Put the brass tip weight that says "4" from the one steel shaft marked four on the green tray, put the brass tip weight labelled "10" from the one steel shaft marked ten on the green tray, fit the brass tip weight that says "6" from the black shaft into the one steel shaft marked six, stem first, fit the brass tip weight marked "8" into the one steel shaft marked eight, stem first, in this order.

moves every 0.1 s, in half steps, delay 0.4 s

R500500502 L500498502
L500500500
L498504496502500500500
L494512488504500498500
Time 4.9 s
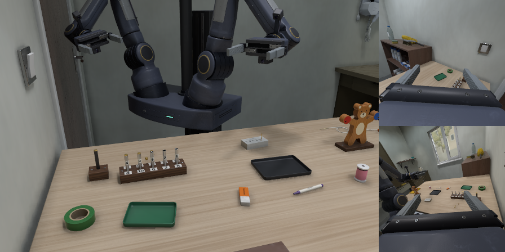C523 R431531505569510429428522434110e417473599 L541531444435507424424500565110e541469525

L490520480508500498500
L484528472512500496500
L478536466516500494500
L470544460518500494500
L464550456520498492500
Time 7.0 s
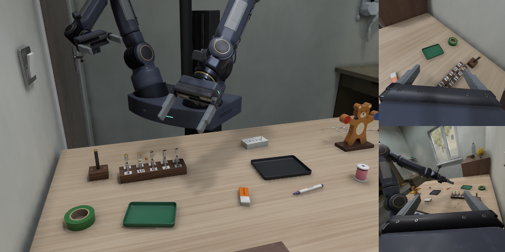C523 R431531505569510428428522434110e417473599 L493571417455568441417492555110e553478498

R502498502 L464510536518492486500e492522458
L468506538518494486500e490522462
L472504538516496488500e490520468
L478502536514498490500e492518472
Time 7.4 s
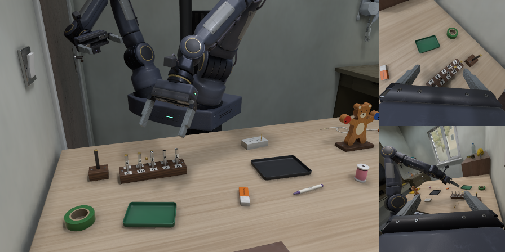C523 R431531505569510428428522434110e417473599 L481576421469580449412495547110e552484485

L484500530510498492500e492514478
L490500526508500492500e494512482
L492498518506500494500e496508488
L496498510e498504492
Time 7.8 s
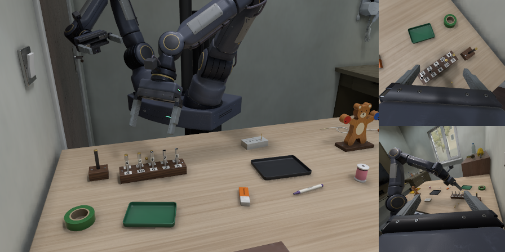C523 R431531505569510428428522434110e417473599 L475578427478588458410498543110e551488479

hold
hold
hold
hold
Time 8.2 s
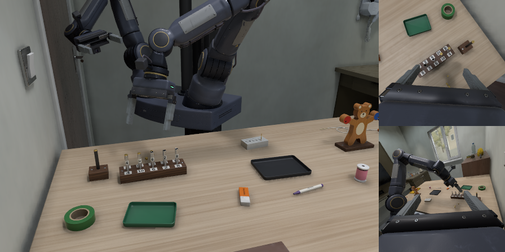C523 R431531505569510429428522434110e417473599 L472578432483591463409500542110e549490476

hold
L502498502
L502496504
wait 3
L494504492506500498460
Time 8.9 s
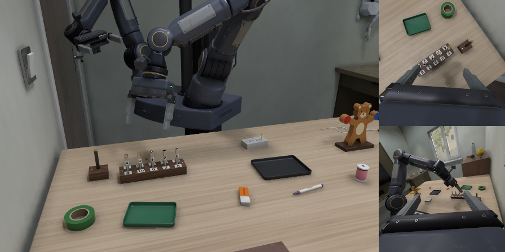C523 R431531505569510429428522434110e417473599 L472578433483592463409500542110e549490476

L484508482512500494460
L470514464522500488460
L460520452532500486500
L458524450534500484500
L462522456530500486460
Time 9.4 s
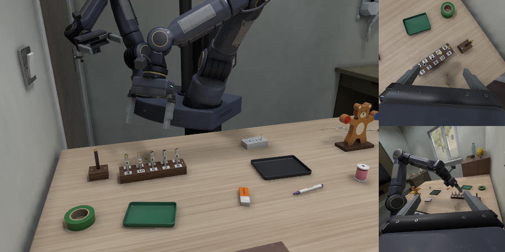C523 R431531505569510429428522434110e417473599 L471578432484593466409500542110e548492472

L470522470524500488460
L482528478518500490460
L492528490512500494468
L498526496
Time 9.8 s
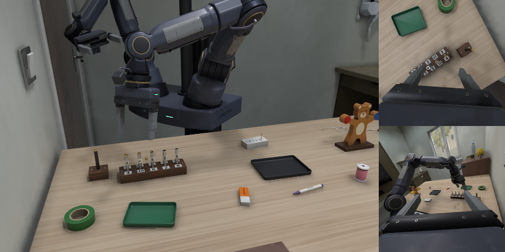C523 R431531505569510428428522434110e417473599 L463583422494599487409500542073e536506458

L500520500502500500500
L502512502
L500508502
hold
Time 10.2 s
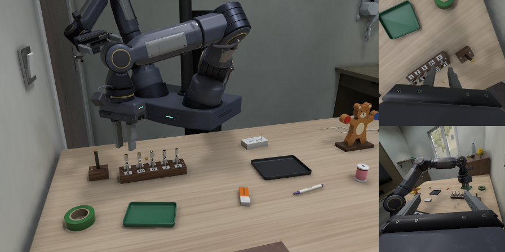C523 R431531505569510428428522434110e417473599 L460588418500600499409500542023e529513453

hold
hold
hold
hold
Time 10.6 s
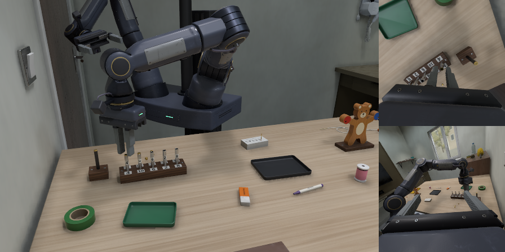C523 R431531505569510429428522434110e417473599 L460591418500600500409500542019e529515452

hold
L502500500
L502500500500500500489
hold
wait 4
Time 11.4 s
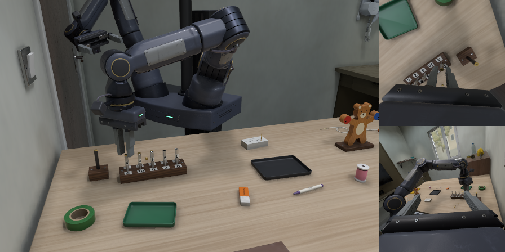C523 R431531505569510429428522434110e417473599 L460591418500600500409500542019e528515452

hold
hold
L502504502
L502506502500500500497
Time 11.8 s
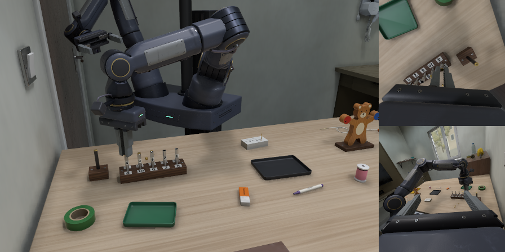C523 R431531505569510429428522434110e417473599 L460591418500600500409500542009e528515452

hold
hold
L500500502
L500496502
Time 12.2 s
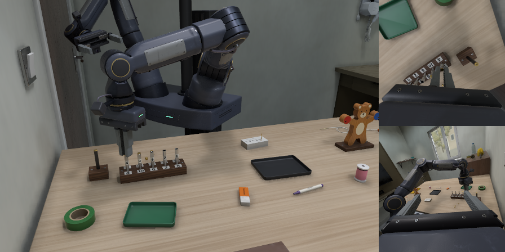C523 R431531505569510429428522434110e417473599 L460592418500600500409500542009e529515452

L502490502
L502480502
L502474502
L502470498
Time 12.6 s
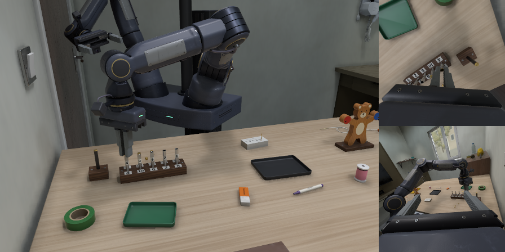C523 R431531505569510429428522434110e417473599 L460592418500600500409500542008e528515452

L504466488496500502500
L508466476492500504500
L518478452486500506500
L526492430480500508500
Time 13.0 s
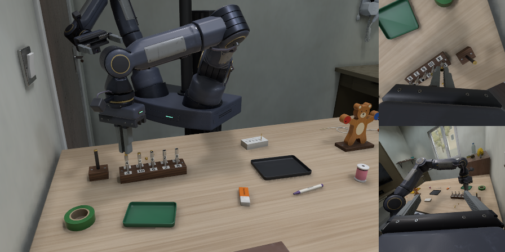C523 R431531505569510429428522434110e417473599 L460588418500600500409500542008e529513453

L536498412476498512500
L536498408474500514500
L538500404472500512500
L536502406472500512500e530520494
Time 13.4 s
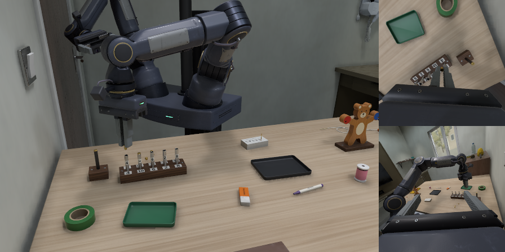C523 R431531505569510429428522434110e417473599 L462583410497600493409500542008e532512454

L530516418472500512500e530526492
L524534436476500512500
L514552462480500510500
L506562486486500508500
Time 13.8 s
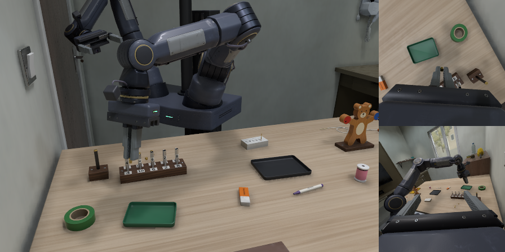C523 R431531505569510429428522434110e417473599 L469583393489597477409500542008e537513454

L502554500490500504500
L502544502492500502500
L500528502494500502500
L500518502
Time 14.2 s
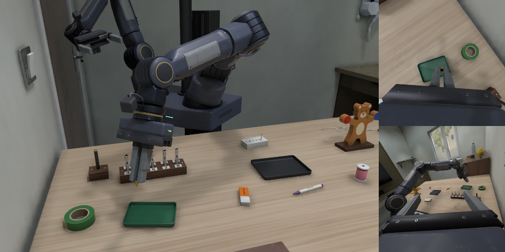C523 R431531505569510429428522434110e418473599 L474590379482590461409500542008e542518452

hold
L500502502
hold
hold
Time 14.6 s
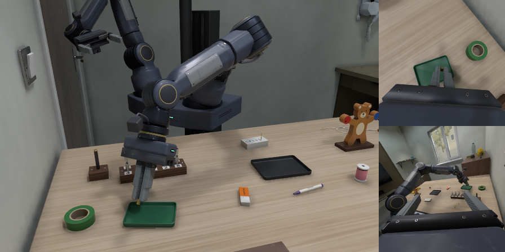C523 R431531505569510429428522434110e417473599 L474599379480588456409500542008e543521451

L500510502
L500520504
L500524504
L502520504
L504514508
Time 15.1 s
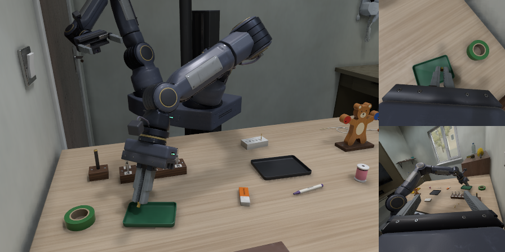C523 R431531505569510429428522434110e417473599 L474601379480587456409500542008e543522451

L506508510500500502510
L504506508
L502502504500500500500
hold
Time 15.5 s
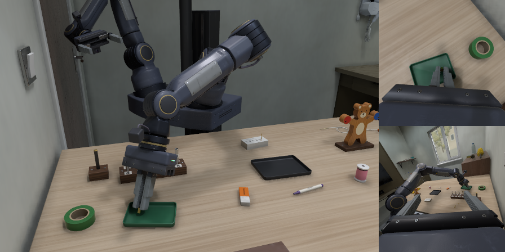C523 R431531505569510429428522434110e417473599 L474605379480587456409500542008e543524450

hold
hold
hold
L500498502
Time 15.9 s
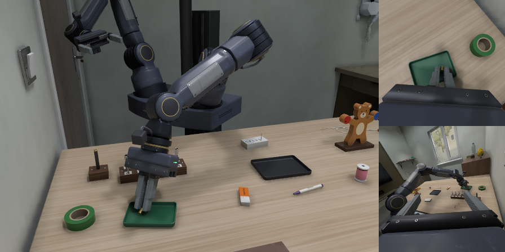C523 R431531505569510429428522434110e417473599 L475607380479587456409500542017e544524451

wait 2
L500482502
L500462502
L500432502504500498500
L500414506510500494500
L498406518516500492500
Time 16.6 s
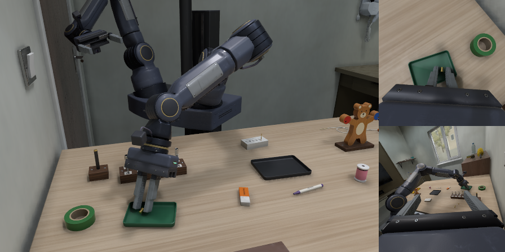C523 R431531505569510429428522434110e417473599 L475607380479587456409500542018e544524450

L494416538522500490500
L490446568526500488500
L484472596528500486500
L482494612530500486500
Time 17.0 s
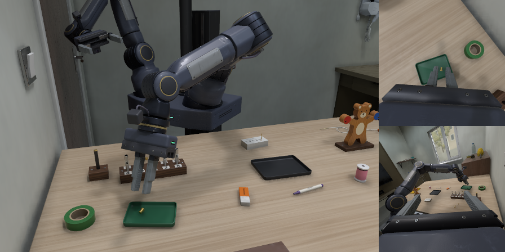C523 R431531505569510429428522434110e417473599 L475592381481590460409500542018e544519453

L482498616530500486500
L484500604528500486500
L486502590524500488500
L490512568518500490500
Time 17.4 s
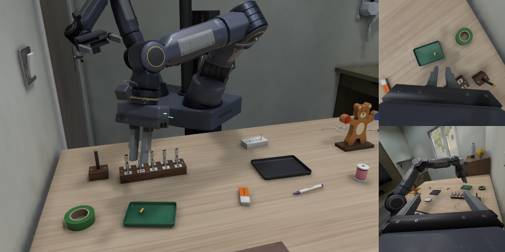C523 R431531505569510429428522434110e417473599 L472583396489597477409500542018e541512455

L494526548514500494500
L498532524508500496500
L500532508
L500526502
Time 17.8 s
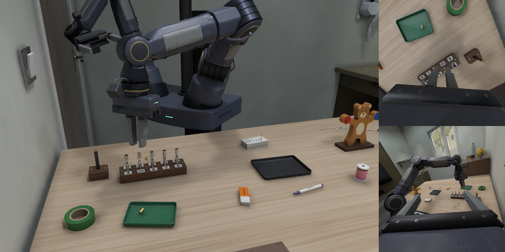C523 R431531505569510429428522434110e417473599 L469584417498600496409500542018e537509456

L500516502
L502508502
hold
hold
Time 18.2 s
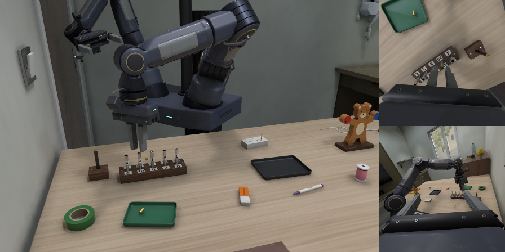C523 R431531505569510429428522434110e417473599 L468590420500600500409500542018e535511455

hold
hold
hold
hold
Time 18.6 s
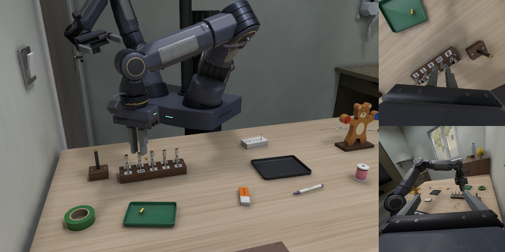C523 R431531505569510429428522434110e417473599 L468591420500600500409500542018e535512454

L500500500
L498500500500500500491
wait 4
L500498502500500500497
hold
hold
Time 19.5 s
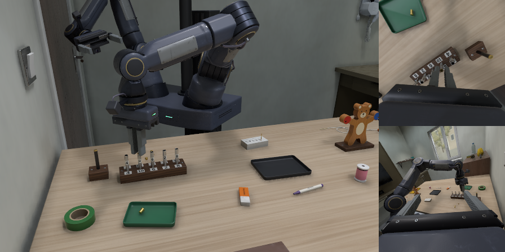C523 R431531505569510429428522434110e417473599 L468592420500600500409500542009e535512454

L502502502
L502506502500500500497
hold
L502504502
L502502502
